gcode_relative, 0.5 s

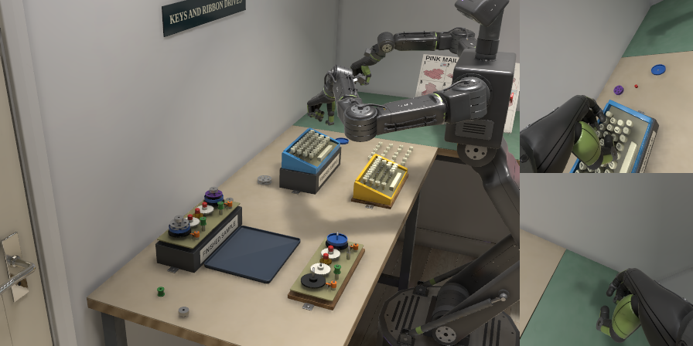R 523 -459 999, 0 0 -100, 94 -33 0, 9, tips 17 30 106, 18 65 108, 6 43 74, -10 40 66, -22 39 59. L 513 59 995, -2 0 -100, -81 58 2, 14, tips 17 -26 107, 17 -67 108, 6 -43 74, -10 -40 66, -21 -39 60. Base. Camera -46 1935 1687, 36 -84 -41, -92 -39 0

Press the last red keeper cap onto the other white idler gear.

T1 G91 G1 X0.0 Y0.0 Z0.0 A0.0 B0.0 C0.0 S9.2
T2 G91 G1 X39.9 Y-99.5 Z-15.4 A0.1 B-0.1 C0.0 S13.8
